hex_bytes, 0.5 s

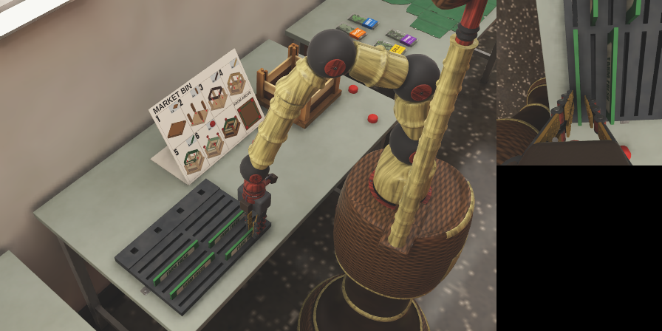R 14 1439 1029, 0 100 0, -77 0 64, 24. Base. Camera 2306, 0 75 67, 100 0 0

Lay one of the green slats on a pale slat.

80C800801800800800FFF800800800
